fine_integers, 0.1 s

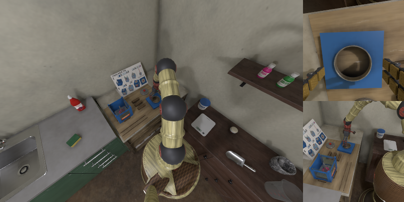R 537 -384 100, 1 0 -100, 12 99 0, 124. Base. Camera 33 137 1030, 43 -39 -81, -67 -75 0
53719,-38413,10027,1952,31265,-21,12444,0,0,0

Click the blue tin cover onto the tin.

53975,-38491,7602,1953,31269,-19,12139,-2,0,-1
